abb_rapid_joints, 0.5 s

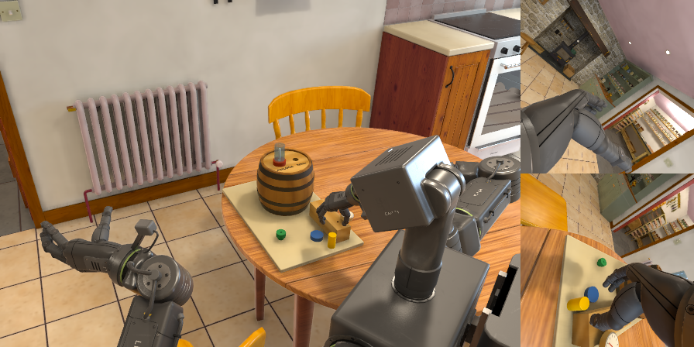R joints 68 105 -80 129 66 -42 10, 398 -420 111, 9 -24 -97, 93 36 0, 47, tips 13 9 104, 20 69 106, 5 69 105, -8 34 55, -18 33 50. L joints 67 63 -35 132 19 -77 153, 538 264 474, 88 -47 11, -47 -88 3, 81, tips 13 10 103, 18 -89 104, 3 -89 105, -11 -90 102, -24 -88 86. Torso joints 616. Base. Camera -69 580 949, 50 -68 -53, -80 -59 0
T_ROB_R: MoveAbsJ [67.5,105.1,-79.9,128.6,66.1,-41.9,9.6], vmax, fine, tool0;
T_ROB_R: g_MoveTo 47.3;
T_ROB_R: Set_thumb [13.2,9.4,104.4];
T_ROB_R: Set_index [20.0,69.1,105.5];
T_ROB_R: Set_middle [5.3,69.5,105.4];
T_ROB_R: Set_ring [-8.0,33.9,55.3];
T_ROB_R: Set_little [-17.7,33.1,50.1];
T_ROB_L: MoveAbsJ [66.5,62.9,-34.9,131.8,19.4,-77.2,153.2], vmax, fine, tool0;
T_ROB_L: g_MoveTo 80.6;
T_ROB_L: Set_thumb [12.6,10.3,103.3];
T_ROB_L: Set_index [17.8,-89.0,104.3];
T_ROB_L: Set_middle [3.3,-89.5,105.3];
T_ROB_L: Set_ring [-10.6,-90.1,102.1];
T_ROB_L: Set_little [-23.6,-87.9,85.7];
Set_torso [616.1];
Set_base [0.0,0.0,0.0];

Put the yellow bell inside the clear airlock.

T_ROB_R: MoveAbsJ [66.4,104.7,-81.6,128.4,63.4,-39.9,11.2], vmax, fine, tool0;
T_ROB_R: Set_thumb [13.0,9.4,104.4];
T_ROB_R: Set_middle [5.0,69.2,105.9];
T_ROB_R: Set_ring [-8.1,34.5,54.7];
T_ROB_R: Set_little [-17.6,33.1,50.2];
T_ROB_L: MoveAbsJ [66.5,62.9,-34.8,131.8,19.4,-77.3,153.3], vmax, fine, tool0;
Set_base [0.0,-0.1,0.0];
